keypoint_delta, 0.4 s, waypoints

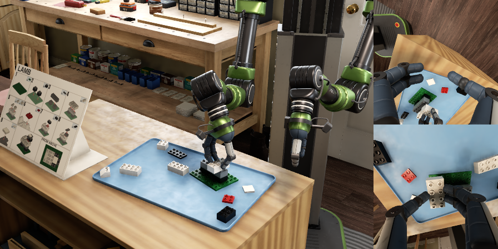R 92 735 1268, -3 100 2, -63 -4 78, 25, tips 0 -20 144, 12 22 146, -12 22 146. L 307 693 1197, 0 100 0, -30 0 -95, 42, tips 0 30 130, 12 -29 131, -12 -29 131. Base. Camera 827, 0 43 90, 100 1 0

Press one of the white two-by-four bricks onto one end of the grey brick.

R510505525491500515509500492t500524489i500478492m500479492 L500500500500500499499500500t500500500i500500500m500500500 B500500500
